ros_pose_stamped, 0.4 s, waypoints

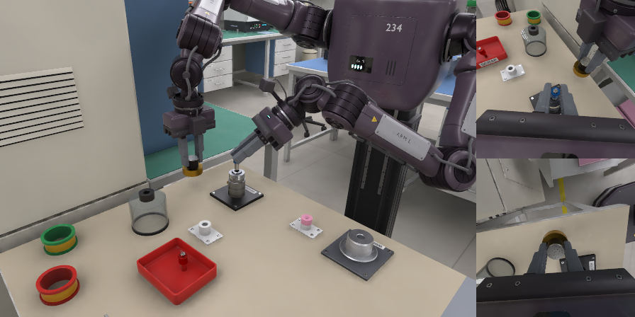R 552 -250 71, 0 1 -100, -98 22 0, 28. L 522 -134 106, 61 -48 -63, -62 -78 0, 15. Base. Camera 1053 309 437, -69 -57 -44, -64 77 1
right_pose: {position: {x: 0.5524, y: -0.2505, z: 0.0713}, orientation: {x: -0.626, y: 0.780, z: 0.002, w: 0.001}}
right_gripper: {position: 0.0278}
left_pose: {position: {x: 0.5216, y: -0.1336, z: 0.1058}, orientation: {x: 0.851, y: -0.297, z: 0.408, w: 0.142}}
left_gripper: {position: 0.0145}
base: {forward: 0.0000, left: 0.0000, turn_left: 0.000}

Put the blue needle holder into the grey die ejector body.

right_pose: {position: {x: 0.5523, y: -0.2505, z: 0.0718}, orientation: {x: -0.626, y: 0.780, z: 0.003, w: 0.001}}
right_gripper: {position: 0.0148}
left_pose: {position: {x: 0.5220, y: -0.1328, z: 0.0949}, orientation: {x: 0.851, y: -0.297, z: 0.409, w: 0.142}}
left_gripper: {position: 0.0000}
